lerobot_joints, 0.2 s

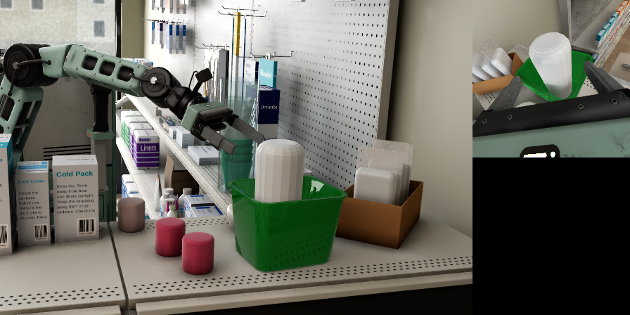R joints -48 17 -10 84 -23 15 28, 766 304 227, 78 47 -41, 52 -86 0, 110. Torso joints 952. Camera 1791 -314 477, -84 49 -23, 50 87 4
{"j1.pos": -48.0, "j2.pos": 17.4, "j3.pos": -9.7, "j4.pos": 83.6, "j5.pos": -23.0, "j6.pos": 14.8, "j7.pos": 28.1, "grip.pos": 100, "t1.pos": 951.5}

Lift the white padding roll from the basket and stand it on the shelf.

{"j1.pos": -44.8, "j2.pos": 23.8, "j3.pos": -7.3, "j4.pos": 76.9, "j5.pos": -21.3, "j6.pos": 14.5, "j7.pos": 25.9, "grip.pos": 97, "t1.pos": 951.5}
